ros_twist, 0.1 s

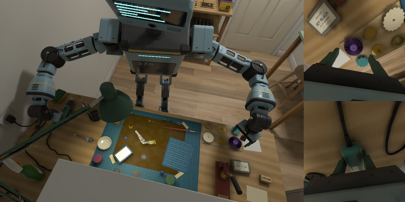R 407 -570 777, -27 5 -96, -20 -98 1, 45. L 474 520 847, 0 0 -100, -84 -55 0, 89. Base. Camera 880 13 1760, -56 -1 -83, -6 100 3

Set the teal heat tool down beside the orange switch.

right_twist: {linear: {x: 0.001, y: 0.000, z: -0.005}, angular: {x: 0.00, y: 0.01, z: 0.04}}
right_gripper: {position: 0.074}
left_twist: {linear: {x: -0.002, y: 0.007, z: -0.066}, angular: {x: 0.00, y: 0.00, z: 0.00}}
left_gripper: {position: 0.089}
cmd_vel: {linear: {x: 0.000, y: 0.000}, angular: {z: 0.00}}
